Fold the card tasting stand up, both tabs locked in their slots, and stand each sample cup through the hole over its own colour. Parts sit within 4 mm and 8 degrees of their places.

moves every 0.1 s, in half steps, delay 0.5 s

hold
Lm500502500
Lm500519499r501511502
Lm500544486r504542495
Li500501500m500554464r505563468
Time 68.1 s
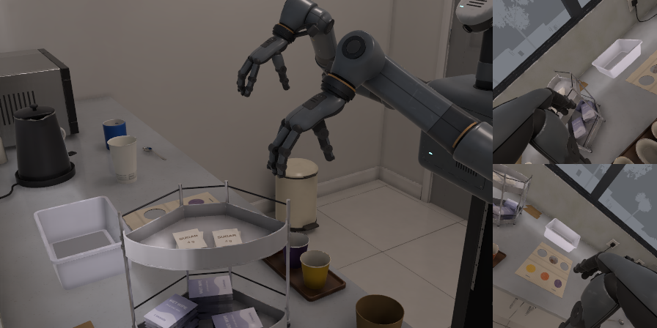C524 R512596594500600500407500462096t517487622i529606624m506607625r482607621e572605663 L527601481500600500592500539096t517513622i529394623m506393625r482393621e615596442

Lm500540458r503550450
Lm500517470r501522458
hold
Lm500501494r500501493
Lm500500496r500500495
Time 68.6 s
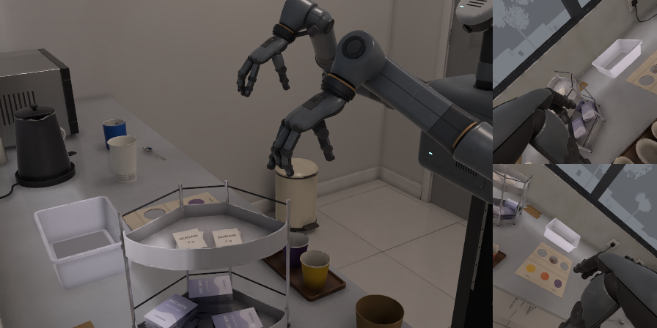C524 R512596594500600500407500462096t517487622i529606624m506607625r482607621e572605663 L527601481500600500592500539079t517513622i529395624m506439608r486439613e615596442

Rt507504501i500503499m500501500 Lm500500497r500499496
Rt537526501i501512494m500509498r500504499
Rt558556488i503527483m500525493r499513495
Rt549580467i504531477m500533487r497527485
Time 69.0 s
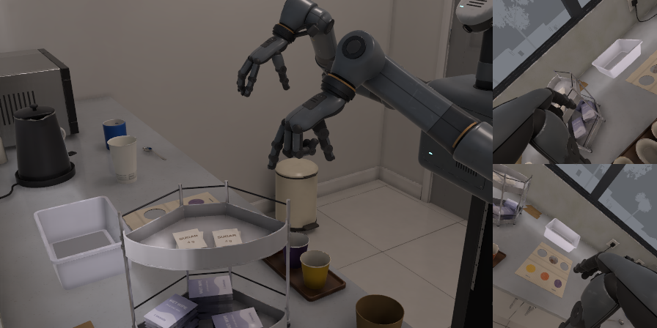C524 R512596594500600500407500462096t517487622i529606624m506607625r482607621e572605663 L527601481500600500592500539071t517513622i529395624m506456579r487461571e615596442

Rt510586454i503523481m500529484r497530480
Rt482563464m500520484
Rt481529484m500509491
Rt490508497m500501499
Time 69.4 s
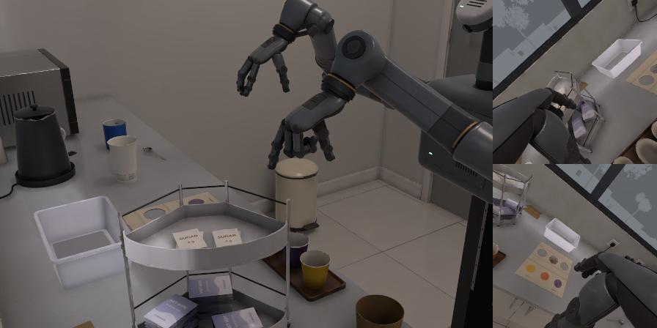C524 R512596594500600500407500462095t542502624i530613621m506613624r482609620e572605663 L527601481500600500592500539071t517513622i529395624m506456575r487460567e615596442

Rt494497507i500496503m500475517r501488510
Rt491489514i499488510m500419516r506441521
Rt482483516i498479514m500397475r509403492
Rt477483511i498484510m500426445r507416450
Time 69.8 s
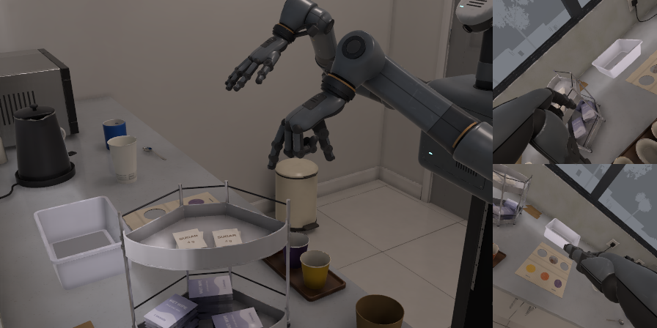C524 R512596594500600500407500462030t568597577i533637603m506649605r478641601e572605663 L527601481500600500592500539071t517513622i529395624m506456575r487460567e615596442

Rt484489505i499491504m500472452r502460441
Rt492494502i500498500
Rt497496502i500499500m500500493
Rt498498502i500501499m500501494r500500497
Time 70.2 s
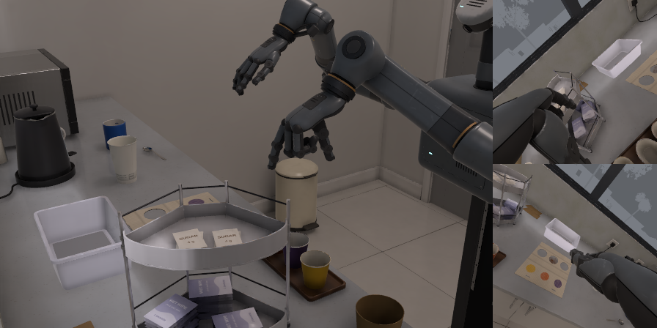C524 R512596594500600500407500462000t557593587i531626612m506591625r483601620e572605663 L527601481500600500592500539071t517513622i529395624m506456575r487460567e615596442

Rt498499500 B500500496
Rt499500499m500500498 B500500487
B500500474
R500500504 B500500460
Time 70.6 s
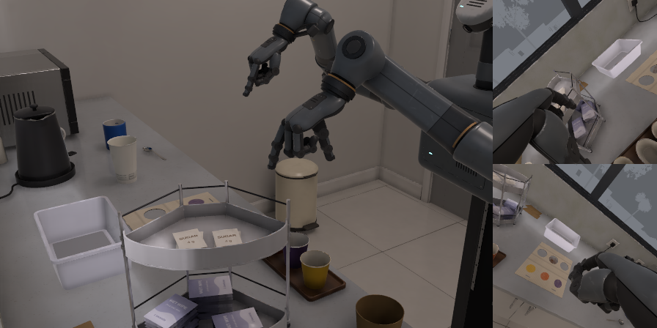C524 R512596594500600500407500462000t537578595i529608623m506540569r487538560e572605663 L527601481500600500592500539071t517513622i529395624m506456575r487460567e615596442

L498500505 B500500449
L499498507 B500500440
R502500504 L500498504 B500500433
B500500428
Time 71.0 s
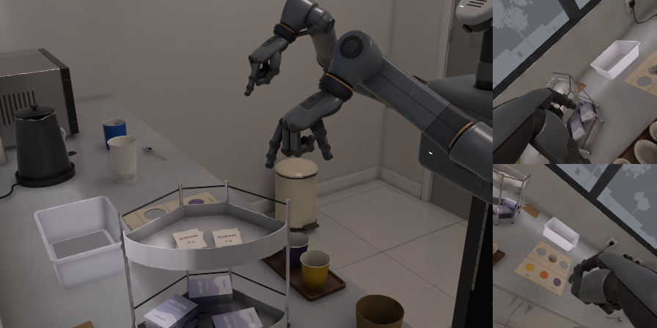C524 R512596596500600500407500464000t535577595i529607623m506540564r487538559e573605664 L525601483500600500593500537071t517513622i529395624m506456575r487460567e614596443

B500500424
B500500424
B500500425
B500500428
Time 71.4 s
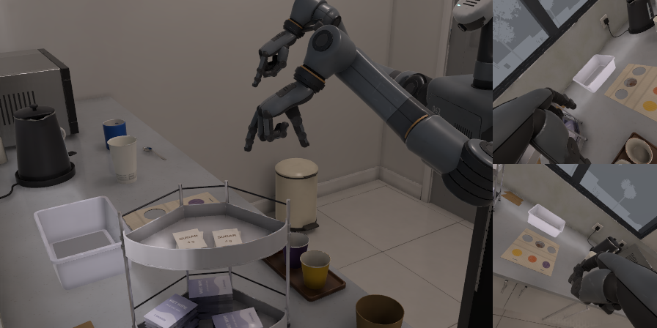C524 R520596619500600500402500480000t535577595i529607623m506540565r487538559e589605675 L514601506500600500598500521071t517513622i529395624m506456575r487460567e597596450

B500500434
B500500442
B500500452
B500500462
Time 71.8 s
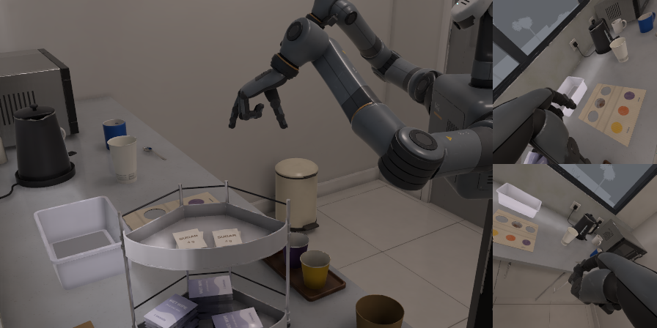C524 R539596652500600500400500505000t535577595i529607623m506540565r487538559e623605689 L505601543500600500600500496071t517513622i529395624m506456575r487460567e568596471

R498500496 B500500475
L500500496 B500500488
R497498495 L499500494 B504500499
B516500508
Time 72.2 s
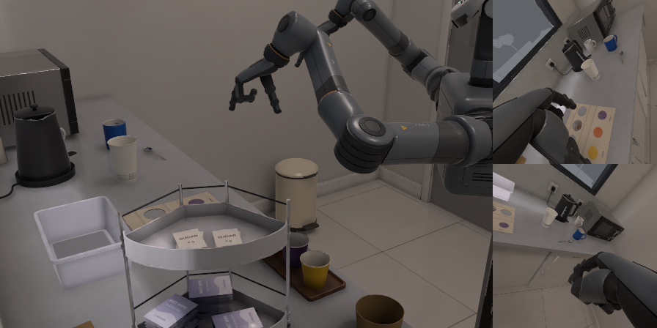C524 R556596670500600499402500521000t535577595i529607623m506540564r487538559e642605692 L504601569500600500598500479071t517513622i529395624m506456575r487460567e556596485

B531500514
B543501520
R483508506 B551501523
R489504501 L491506500 B556501524
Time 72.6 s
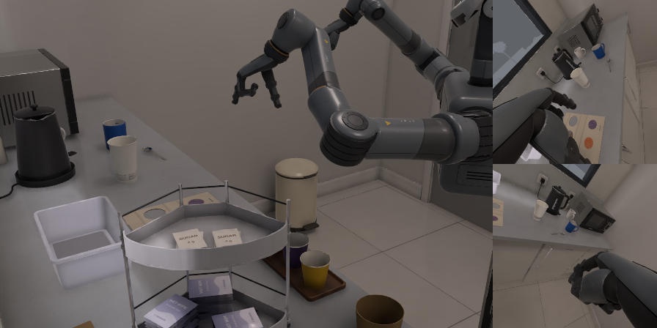C524 R563596676500600500404500528000t535577595i529607623m506540564r487538559e653605693 L505601578500600500596500473071t517513622i529395624m506456575r487460567e549596493

B556501523
B550501522
B540501517
R507498501 B526500510
